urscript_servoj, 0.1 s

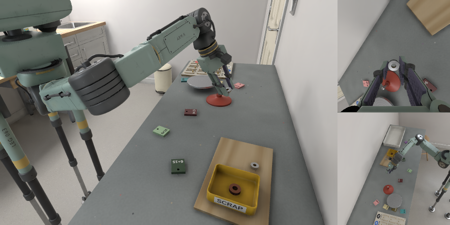R joints 15 108 -77 99 89 -83 -61, 704 360 133, 38 26 -89, -45 -79 -42, 26. Torso joints 594. Camera 891 -302 452, -47 71 -53, 85 53 -5
servoj([0.2615, 1.8917, -1.3509, 1.7246, 1.5468, -1.4400, -1.0610])
rq_move(199)
set_torso([0.594])

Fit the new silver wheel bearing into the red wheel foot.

servoj([0.0729, 1.9046, -1.3964, 1.5541, 1.6208, -1.5302, -1.0240])
rq_move(254)
